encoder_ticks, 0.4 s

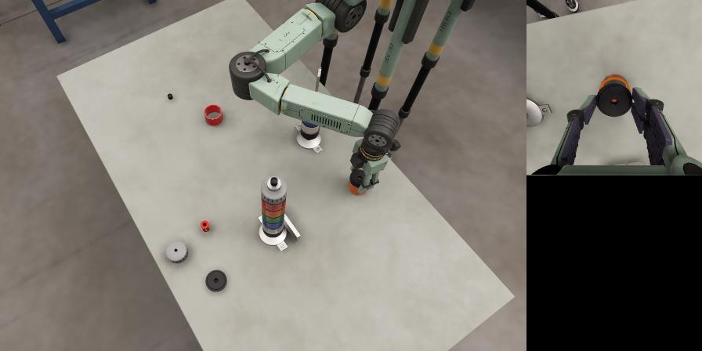R joints -7 90 -86 117 -89 93 -47, 411 396 70, 0 0 -100, 17 99 0, 57. Torso joints 614. Base. Camera 920 698 1117, -23 -39 -89, -84 54 -1
1973,3069,1066,3376,1041,3111,1515,57,614,0,0,2048

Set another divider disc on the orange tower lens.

1967,3059,1047,3378,1023,3099,1522,53,614,0,0,2048
